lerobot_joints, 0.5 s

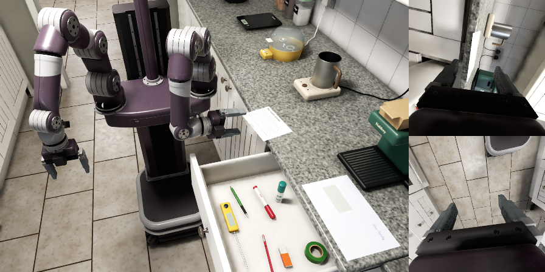R joints 26 4 29 109 -1 38 -26, 347 -333 170, 0 -1 -100, 0 100 -1, 94. L joints -27 25 31 113 124 -86 -99, 310 267 220, -11 98 -18, -2 18 98, 81. Torso joints 652. Camera 1073 -44 942, -70 17 -70, 24 97 -1
{"right_j1.pos": 26.3, "right_j2.pos": 3.8, "right_j3.pos": 29.2, "right_j4.pos": 109.0, "right_j5.pos": -0.7, "right_j6.pos": 38.0, "right_j7.pos": -25.8, "right_grip.pos": 100, "left_j1.pos": -26.9, "left_j2.pos": 24.8, "left_j3.pos": 31.0, "left_j4.pos": 112.6, "left_j5.pos": 124.5, "left_j6.pos": -86.1, "left_j7.pos": -99.4, "left_grip.pos": 86, "t1.pos": 651.6}

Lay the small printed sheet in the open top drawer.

{"right_j1.pos": 26.3, "right_j2.pos": 3.9, "right_j3.pos": 29.2, "right_j4.pos": 108.9, "right_j5.pos": -0.7, "right_j6.pos": 38.1, "right_j7.pos": -25.8, "right_grip.pos": 100, "left_j1.pos": -27.0, "left_j2.pos": 28.2, "left_j3.pos": 32.3, "left_j4.pos": 110.8, "left_j5.pos": 123.9, "left_j6.pos": -86.3, "left_j7.pos": -97.0, "left_grip.pos": 86, "t1.pos": 651.7}
